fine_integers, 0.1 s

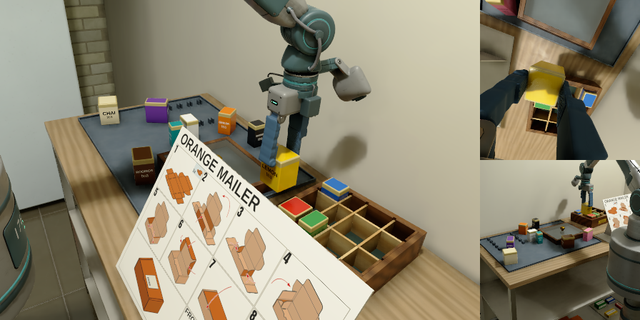R 691 -88 173, -1 0 -100, 98 22 -1, 53. Base. Camera 295 -666 565, 38 77 -51, 91 -42 4
69116,-8751,17320,-19625,-24440,25,5276,0,0,0

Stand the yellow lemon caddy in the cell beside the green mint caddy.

70546,-14393,17376,-19231,-24825,-51,4296,4,-4,-1
